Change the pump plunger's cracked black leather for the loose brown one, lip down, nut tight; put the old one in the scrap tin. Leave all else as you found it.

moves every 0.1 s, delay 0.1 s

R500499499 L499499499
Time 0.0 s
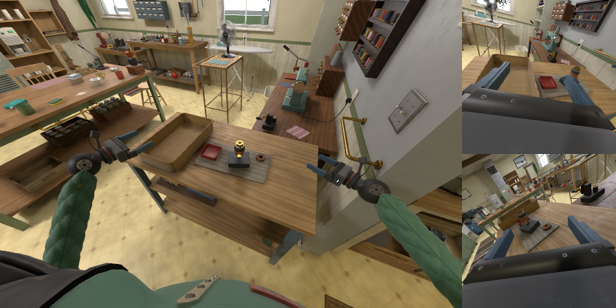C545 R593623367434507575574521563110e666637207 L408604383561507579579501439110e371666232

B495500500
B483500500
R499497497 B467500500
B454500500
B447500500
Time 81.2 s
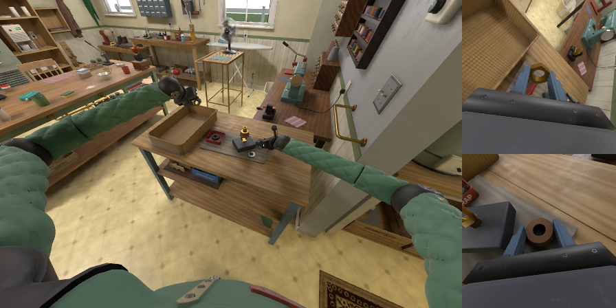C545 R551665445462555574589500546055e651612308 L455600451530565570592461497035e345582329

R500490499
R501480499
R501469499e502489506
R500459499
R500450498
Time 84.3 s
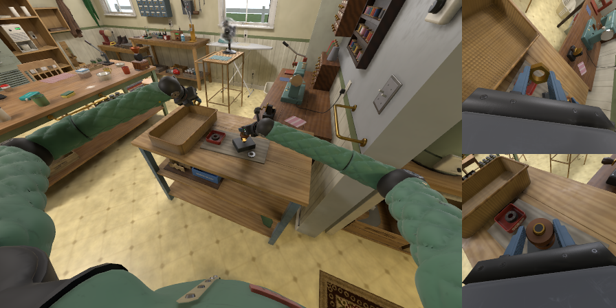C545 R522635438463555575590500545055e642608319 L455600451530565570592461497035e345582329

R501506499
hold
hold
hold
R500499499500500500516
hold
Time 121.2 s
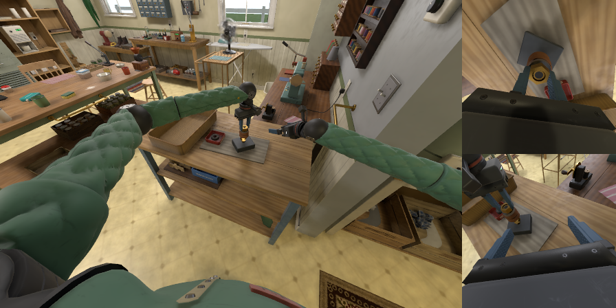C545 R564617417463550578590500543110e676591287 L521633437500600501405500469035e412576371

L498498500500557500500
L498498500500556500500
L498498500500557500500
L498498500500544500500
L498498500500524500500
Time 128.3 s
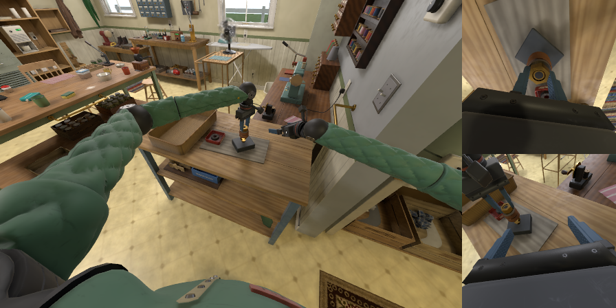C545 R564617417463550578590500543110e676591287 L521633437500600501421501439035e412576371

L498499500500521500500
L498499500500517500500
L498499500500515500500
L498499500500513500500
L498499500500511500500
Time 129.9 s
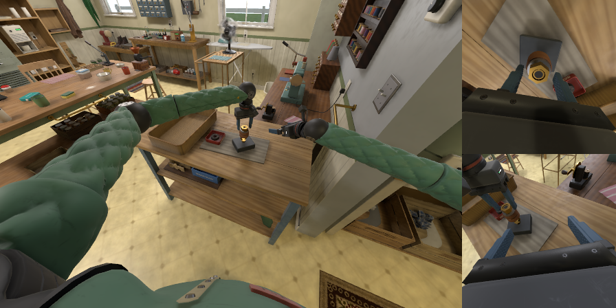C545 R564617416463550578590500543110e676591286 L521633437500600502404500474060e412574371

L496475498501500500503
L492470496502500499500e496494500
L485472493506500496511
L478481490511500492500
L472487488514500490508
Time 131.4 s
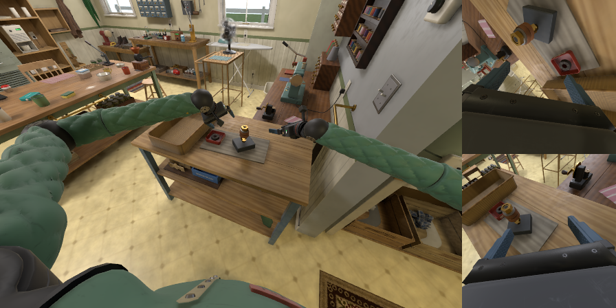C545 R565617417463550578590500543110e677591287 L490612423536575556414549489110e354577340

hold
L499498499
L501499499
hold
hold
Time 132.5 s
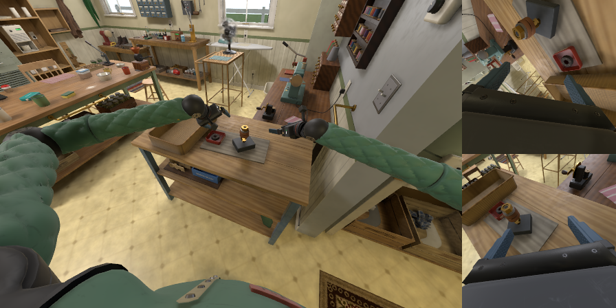C545 R565617417463550578590500543110e677591287 L487611422538570560416553492110e351578337

hold
hold
hold
hold
hold
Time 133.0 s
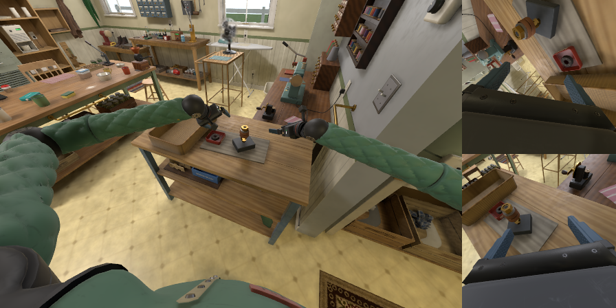C545 R565617417463550578590500543110e677591287 L487611422538570560416553492110e351578337

hold
hold
hold
hold
hold
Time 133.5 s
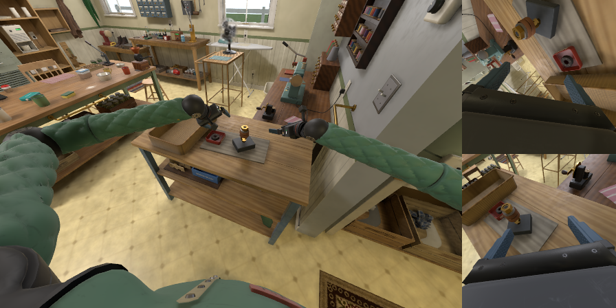C545 R565617417463550578590500543110e677591287 L487611422538570560416553492110e351578337

done
